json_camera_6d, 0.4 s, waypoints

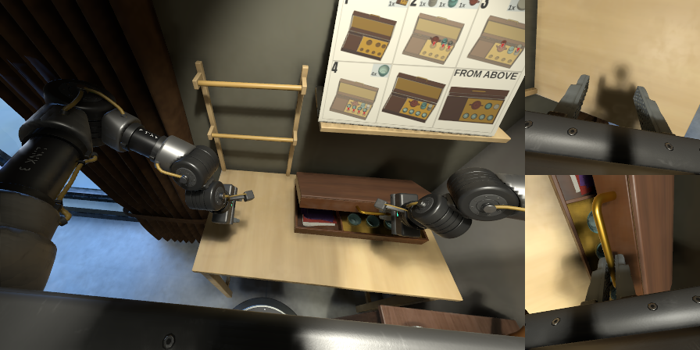R 389 125 624, 4 18 98, 8 -98 18, 9. L -86 117 661, 24 33 91, -9 94 -32, 60. Base. Head 5 52. Camera 758, 0 -62 -78
{"right": {"position": [0.389, 0.125, 0.624], "rotation": [-0.996, -0.073, 0.056, 0.082, -0.980, 0.179], "gripper": 0.009}, "left": {"position": [-0.086, 0.117, 0.661], "rotation": [0.967, 0.006, -0.256, -0.090, 0.944, -0.317], "gripper": 0.060}, "base": [0.000, 0.000, 0.000], "head": [0.079, 0.899]}

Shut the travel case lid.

{"right": {"position": [0.387, 0.156, 0.636], "rotation": [-0.995, -0.079, 0.061, 0.091, -0.971, 0.223], "gripper": 0.007}, "left": {"position": [-0.086, 0.117, 0.661], "rotation": [0.967, 0.006, -0.256, -0.090, 0.944, -0.317], "gripper": 0.060}, "base": [0.000, 0.000, 0.000], "head": [0.078, 0.898]}
